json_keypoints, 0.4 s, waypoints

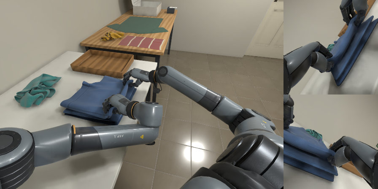R 638 -322 862, 47 39 -79, 67 42 61, 3, tips 17 43 121, 25 63 125, 6 63 125, -14 59 122. L 521 -174 860, 44 37 -82, -85 -11 -51, 2, tips 17 -43 121, 25 -60 125, 6 -62 124, -13 -56 121. Base. Head -35 42. Camera 119 -48 1318, 61 -43 -67, -57 -82 0
{"right": {"points": [580.8, -368.9, 956.6, 629.9, -326.4, 855.0, 645.5, -316.8, 869.2], "thumb": [17.1, 43.4, 120.6], "index": [24.9, 62.8, 124.9], "middle": [5.6, 63.4, 124.7], "ring": [-13.6, 58.7, 121.5]}, "left": {"points": [468.5, -218.2, 958.2, 512.0, -175.3, 854.4, 530.6, -172.8, 865.5], "thumb": [16.6, -42.6, 121.3], "index": [24.7, -60.0, 124.7], "middle": [5.6, -61.6, 124.2], "ring": [-13.4, -55.9, 121.1]}, "base": [0.0, 0.0, 0.000], "head": [-0.610, 0.735]}

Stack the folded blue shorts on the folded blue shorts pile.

{"right": {"points": [576.8, -370.5, 955.7, 626.6, -327.9, 854.7, 640.1, -319.5, 866.8], "thumb": [20.1, 62.4, 111.6], "index": [23.9, 45.8, 117.9], "middle": [5.6, 54.4, 120.7], "ring": [-13.7, 57.4, 120.7]}, "left": {"points": [464.0, -219.4, 956.1, 507.9, -176.2, 852.6, 525.1, -174.1, 862.7], "thumb": [20.6, -63.5, 111.3], "index": [23.7, -43.0, 117.7], "middle": [5.6, -52.6, 121.2], "ring": [-13.4, -54.8, 120.7]}, "head": [-0.608, 0.735]}
